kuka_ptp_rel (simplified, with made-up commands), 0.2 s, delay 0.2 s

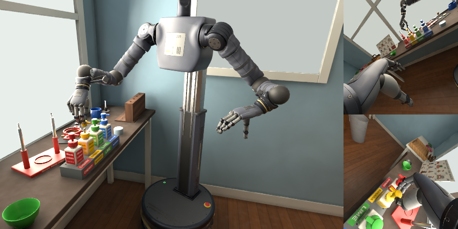R joints 29 25 -27 93 -139 71 172, 578 -153 996, -1 0 -100, 82 58 -1, 17, tips 16 31 124, 24 64 125, 6 63 125, -10 43 56, -22 42 51. L joints -36 33 46 109 97 -81 -72, 291 433 1014, 18 -19 -96, -65 72 -26, 96, tips 15 12 123, 21 -106 124, 4 -106 125, -13 -107 122, -28 -104 102. Torso joints 873. Base. Camera 1079 714 1362, -76 -56 -33, -61 79 4

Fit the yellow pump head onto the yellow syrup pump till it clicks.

R: PTP_REL {A1 0.03, A2 -0.09, A3 -0.10, A4 -0.14, A5 -0.07, A6 -0.10, A7 0.02}
R: GRIP(1.9)
